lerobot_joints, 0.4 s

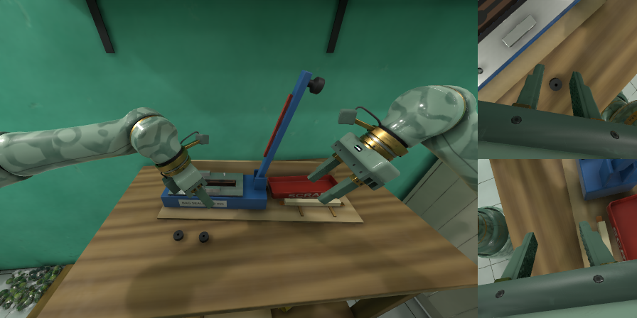R joints 77 51 -39 114 -111 114 -65, 458 -173 185, 2 58 -81, 100 -2 1, 55. L joints 109 43 -89 113 -104 85 -7, 481 95 115, 7 -36 -93, -79 -58 17, 34. Torso joints 243. Base. Head 1 34. Camera 196 2 435, 83 2 -56, 2 -100 0
{"right_j1.pos": 77.4, "right_j2.pos": 51.4, "right_j3.pos": -39.2, "right_j4.pos": 114.4, "right_j5.pos": -111.4, "right_j6.pos": 113.7, "right_j7.pos": -65.1, "right_grip.pos": 50, "left_j1.pos": 109.0, "left_j2.pos": 42.7, "left_j3.pos": -89.5, "left_j4.pos": 112.9, "left_j5.pos": -104.3, "left_j6.pos": 84.7, "left_j7.pos": -6.6, "left_grip.pos": 31, "t1.pos": 242.5, "forward.pos": 0.0, "left.pos": 0.0, "turn_left.pos": 0.0, "pan.pos": 1.1, "tilt.pos": 34.1}

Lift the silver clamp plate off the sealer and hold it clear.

{"right_j1.pos": 77.5, "right_j2.pos": 51.4, "right_j3.pos": -39.2, "right_j4.pos": 114.5, "right_j5.pos": -111.4, "right_j6.pos": 113.8, "right_j7.pos": -65.1, "right_grip.pos": 50, "left_j1.pos": 103.4, "left_j2.pos": 40.2, "left_j3.pos": -85.6, "left_j4.pos": 94.3, "left_j5.pos": -91.1, "left_j6.pos": 80.9, "left_j7.pos": -59.8, "left_grip.pos": 31, "t1.pos": 242.5, "forward.pos": 0.0, "left.pos": -0.1, "turn_left.pos": 0.0, "pan.pos": 1.1, "tilt.pos": 34.1}
